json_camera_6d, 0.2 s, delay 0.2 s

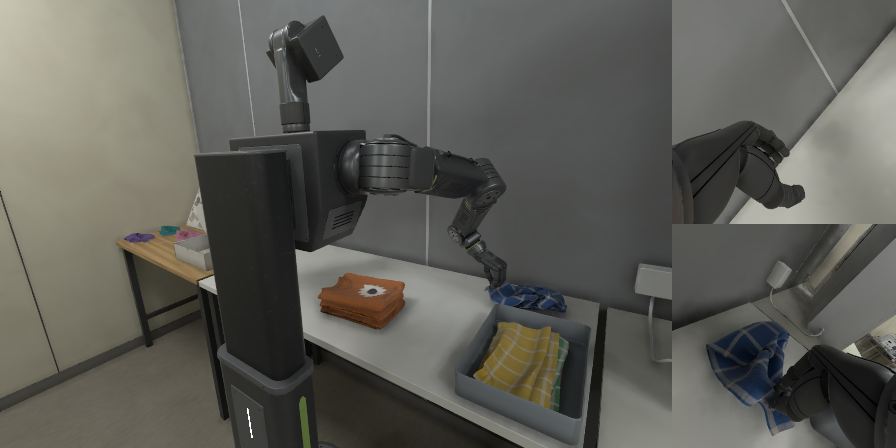R 514 191 1032, 15 96 25, 73 6 -68, 0, tips 13 28 105, 18 40 105, 4 41 106, -10 38 102, -23 40 91. L 5 -6 1344, 12 95 30, -78 28 -56, 38, tips 13 -14 105, 17 -65 105, 3 -65 105, -11 -65 102, -23 -66 92. Base. Camera 547, -6 -97 -25
{"right": {"position": [0.514, 0.191, 1.032], "rotation": [0.665, -0.280, 0.693, 0.733, 0.063, -0.678], "gripper": 0.000, "thumb": [0.013, 0.028, 0.105], "index": [0.018, 0.040, 0.105], "middle": [0.004, 0.041, 0.106], "ring": [-0.010, 0.038, 0.102], "little": [-0.023, 0.040, 0.091]}, "left": {"position": [0.005, -0.006, 1.344], "rotation": [0.617, 0.163, -0.770, -0.777, 0.281, -0.563], "gripper": 0.038, "thumb": [0.013, -0.014, 0.105], "index": [0.017, -0.065, 0.105], "middle": [0.003, -0.065, 0.105], "ring": [-0.011, -0.065, 0.102], "little": [-0.023, -0.066, 0.092]}, "base": [0.000, 0.000, 0.000]}

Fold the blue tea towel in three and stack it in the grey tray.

{"right": {"position": [0.513, 0.169, 1.026], "rotation": [0.623, -0.279, 0.731, 0.768, 0.039, -0.640], "gripper": 0.000, "thumb": [0.016, 0.059, 0.090], "index": [0.015, 0.025, 0.097], "middle": [0.004, 0.029, 0.100], "ring": [-0.010, 0.038, 0.102], "little": [-0.023, 0.041, 0.092]}, "left": {"position": [0.007, -0.008, 1.341], "rotation": [0.618, 0.099, -0.779, -0.769, 0.283, -0.574], "gripper": 0.042, "thumb": [0.013, -0.012, 0.105], "index": [0.017, -0.067, 0.105], "middle": [0.003, -0.067, 0.105], "ring": [-0.011, -0.067, 0.102], "little": [-0.023, -0.069, 0.092]}, "base": [0.000, 0.000, 0.000]}
